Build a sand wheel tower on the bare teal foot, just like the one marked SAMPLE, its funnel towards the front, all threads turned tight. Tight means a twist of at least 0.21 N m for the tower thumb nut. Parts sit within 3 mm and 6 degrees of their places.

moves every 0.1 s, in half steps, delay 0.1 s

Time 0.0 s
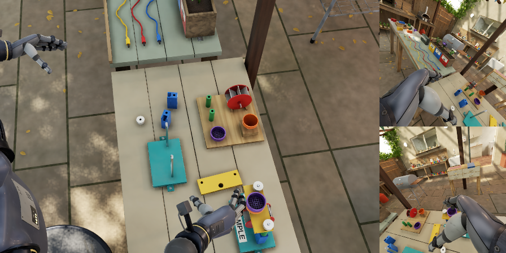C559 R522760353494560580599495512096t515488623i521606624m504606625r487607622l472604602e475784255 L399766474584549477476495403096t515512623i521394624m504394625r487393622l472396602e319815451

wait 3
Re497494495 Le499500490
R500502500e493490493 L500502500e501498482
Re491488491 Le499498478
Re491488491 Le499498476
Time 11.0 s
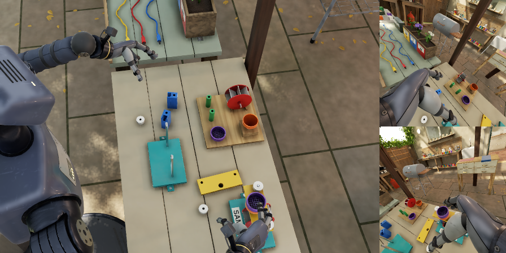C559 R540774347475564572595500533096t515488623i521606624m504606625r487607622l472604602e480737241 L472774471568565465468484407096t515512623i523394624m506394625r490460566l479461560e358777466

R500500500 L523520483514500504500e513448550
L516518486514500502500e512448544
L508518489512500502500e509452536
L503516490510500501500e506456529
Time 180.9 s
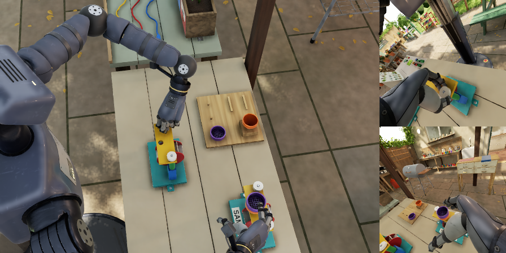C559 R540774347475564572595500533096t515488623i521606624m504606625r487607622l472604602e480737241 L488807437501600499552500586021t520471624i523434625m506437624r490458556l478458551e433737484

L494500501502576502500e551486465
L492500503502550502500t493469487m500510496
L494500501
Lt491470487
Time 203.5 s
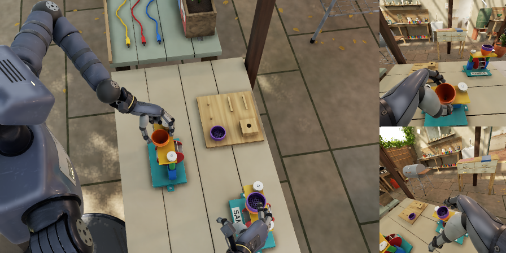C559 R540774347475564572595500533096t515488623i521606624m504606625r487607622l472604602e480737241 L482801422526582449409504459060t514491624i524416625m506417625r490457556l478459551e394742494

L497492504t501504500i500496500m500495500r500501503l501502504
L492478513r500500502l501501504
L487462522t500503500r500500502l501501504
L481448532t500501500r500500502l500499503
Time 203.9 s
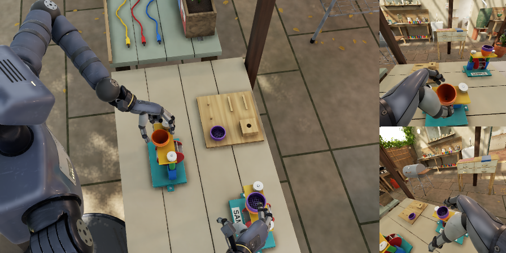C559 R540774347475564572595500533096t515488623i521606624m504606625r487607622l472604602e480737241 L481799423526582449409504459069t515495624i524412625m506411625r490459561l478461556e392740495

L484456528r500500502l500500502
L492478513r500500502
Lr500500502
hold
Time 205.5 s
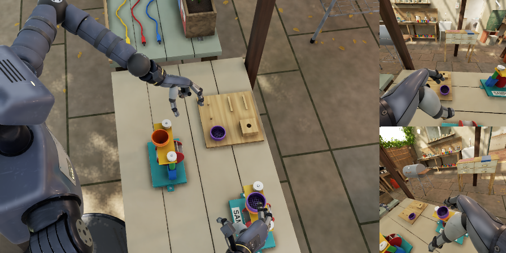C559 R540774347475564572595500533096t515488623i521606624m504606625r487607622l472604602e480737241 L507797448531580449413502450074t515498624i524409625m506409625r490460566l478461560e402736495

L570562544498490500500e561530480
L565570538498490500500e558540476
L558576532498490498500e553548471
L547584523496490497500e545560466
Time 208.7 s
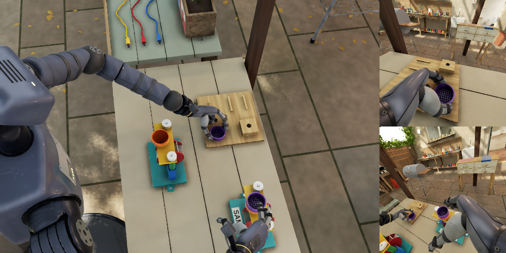C559 R540774347475564572595500533096t515488623i521606624m504606625r487607622l472604602e480737241 L533842451540576450422499437052t515487624i524421625m506420625r490460564l479461558e425769474

Lt501483498r500500497
Lr500500497l500500498
Lr500499497l500500498
L500498500
L500478500500502498500t501482498r500499498l500499498
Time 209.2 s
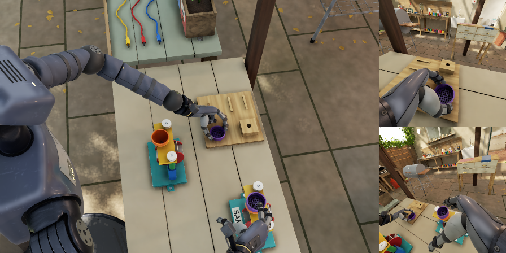C559 R540774347475564572595500533096t515488623i521606624m504606625r487607622l472604602e480737241 L533842451540576450422499437051t515487624i523422625m506421625r490460559l479460553e425769474

L498454500500504498500
L485432494500510500500
L470418484500514500500r499499499l500499499e483430550
L457412478500514500500e471430550
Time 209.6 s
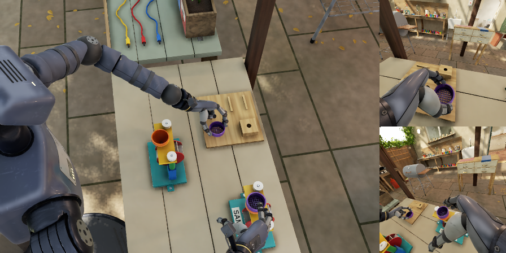C559 R540774347475564572595500533096t515488623i521606624m504606625r487607622l472604602e480737241 L531831450538576448419500441051t515487624i523422625m506421625r490459557l478459552e423763479

L449412473500512502500
L442416468500510502500r500499499
L438418465500510500500
L437422463498510500500
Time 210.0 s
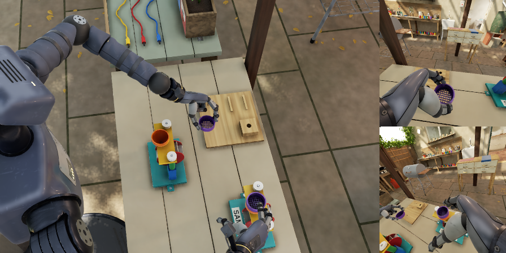C559 R540774347475564572594500533096t515488623i521606624m504606625r487607622l472604602e480737241 L520812443534577446415500447051t515487624i523422625m506421625r490458556l478458551e415750488

L435424462498508500500
L431426462500508500500e451458521
L429430460500508500500e453458518
L425438457498508500500
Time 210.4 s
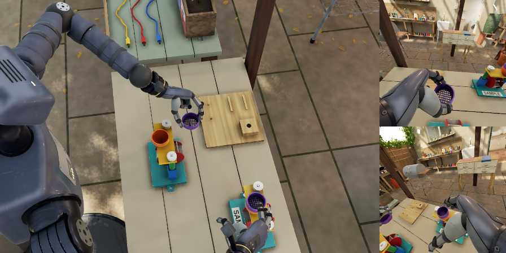C559 R540774347475564572594500533096t515488623i521606624m504606625r487607622l472604602e480737241 L505796435531577444412501452051t515487624i523422625m506421625r490458556l478458551e404742493

L422448455498508502500
L422468455500508502500
L427490459500508500500
L446520470
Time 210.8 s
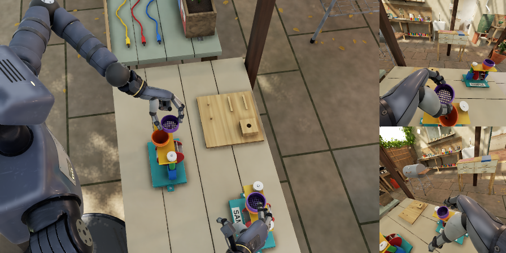C559 R540774347475564572594500533096t515488623i521606624m504606625r487607622l472604602e480737241 L488787426528577442410500457051t515487624i523422625m506421625r490458556l478458551e394737495

L470538482500504500500
L489532492
hold
L500502500
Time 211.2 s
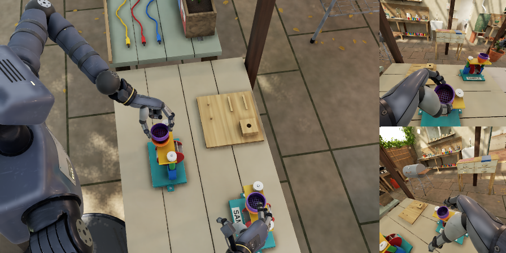C559 R540774347475564572595500533096t515488623i521606624m504606625r487607622l472604602e480737241 L482792422527577441409500459051t515487624i523422625m506421625r490458556l478458551e390740495

hold
hold
L498502498
L500506498
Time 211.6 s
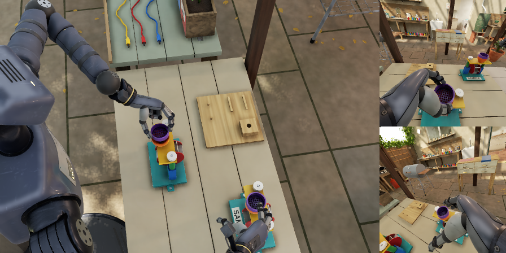C559 R540774347475564572595500533096t515488623i521606624m504606625r487607622l472604602e480737241 L482792422527577441409500459051t515487624i523422625m506421625r490458556l478458551e390740495

L500512498
L500514498
L498514500
L498514500
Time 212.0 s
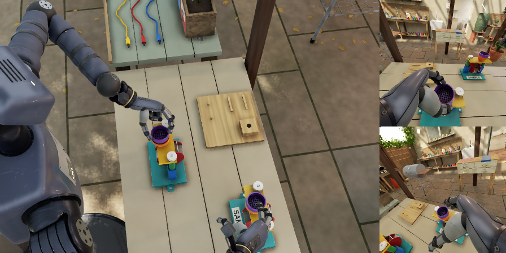C559 R540774347475564572595500533096t515488623i521606624m504606625r487607622l472604602e480737241 L482795422526577441409500459051t515487624i523422625m506421625r490458556l478458551e390742494

L500508500e506498501
hold
hold
hold
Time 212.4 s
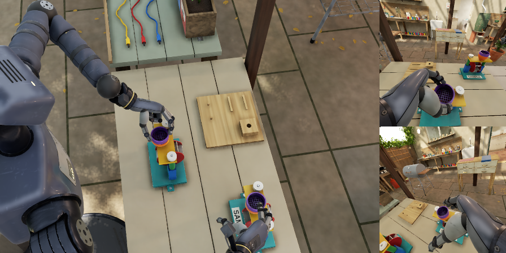C559 R540774347475564572595500533096t515488623i521606624m504606625r487607622l472604602e480737241 L482797422526576441409500459051t515487624i523422625m506421625r490458556l478458551e391742494

Lt500486499i500506500m500507499
Lt500495500i500502500m500502500
Lt500501500i500499500m500499500
Lt500502500i500498500m500498500
Lt500503500i500497500m500497500
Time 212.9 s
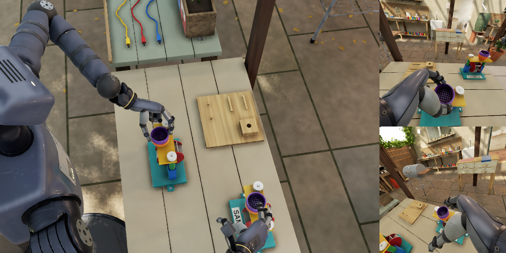C559 R540774347475564572595500533096t515488623i521606624m504606625r487607622l472604602e480737241 L482797422527577441409500459053t515488625i524421626m506420625r490458556l478458551e391742494

Lt500504500i500496500m500496500
Li500495500m500496500r500500503l501502502
Lt500502500r500501504l501503503
L500498502t500503500i500495500m500496500r500502507l500502505
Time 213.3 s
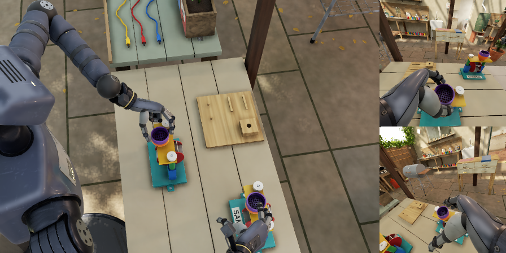C559 R540774347475564572595500533096t515488623i521606624m504606625r487607622l472604602e480737241 L482796422527577441409500459062t515492625i524416626m506415625r490458557l478459552e391742494

L494482513t500503500i500496500m500496500r500500504
L488464527r500500504l501500503
L483444536r500500502l501500502
L480430542r500500502
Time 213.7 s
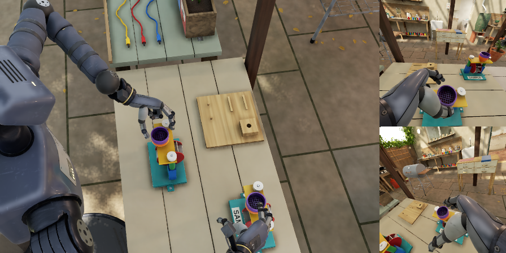C559 R540774347475564572595500533096t515488623i521606624m504606625r487607622l472604602e480737241 L481793425527577441409500459069t515495625i524411626m506411625r490459563l478461557e387738495

L480422542r500500502l500500502
L482416538
L486412530r500501501
L488418525
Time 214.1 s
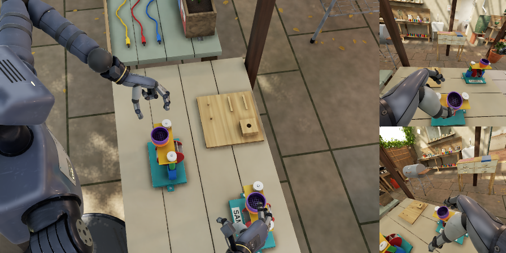C559 R540774347475564572595500533096t515488623i521606624m504606625r487607622l472604602e480737241 L477776433527577442409500459070t515496625i524411626m506411625r490459565l479461559e375728495

L494450511
hold
L502500500
hold
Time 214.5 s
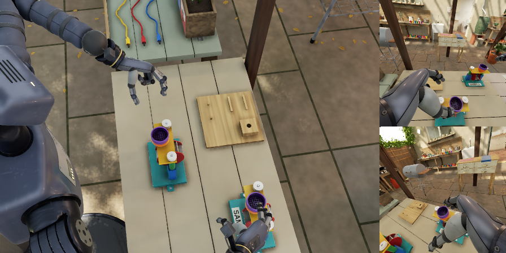C559 R540774347475564572595500533096t515488623i521606624m504606625r487607622l472604602e480737241 L476765436527577441409500459070t515496625i524411626m506411625r490460566l479461559e370724494

L500500500
hold
hold
hold
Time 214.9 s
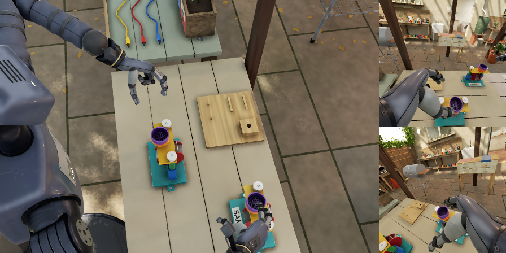C559 R540774347475564572595500533096t515488623i521606624m504606625r487607622l472604602e480737241 L476765436527577441409500459070t515496625i524411626m506411625r490460566l479461559e370724494

hold
hold
hold
hold
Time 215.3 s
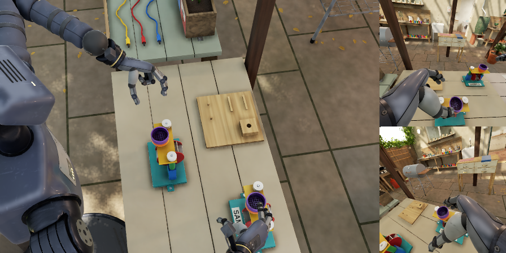C559 R540774347475564572595500533096t515488623i521606624m504606625r487607622l472604602e480737241 L476765436526577441409500459070t515496625i524411626m506411625r490460566l479461559e370724494

hold
hold
hold
hold
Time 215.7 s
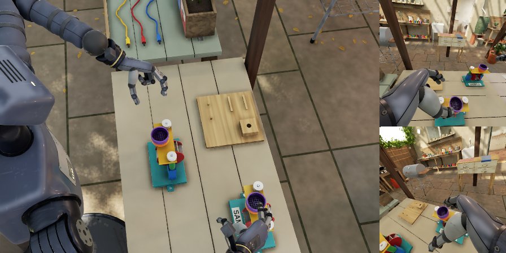C559 R540774347475564572595500533096t515488623i521606624m504606625r487607622l472604602e480737241 L476765436527576441409500459070t515496625i524411626m506411625r490460566l479461559e370724494

done
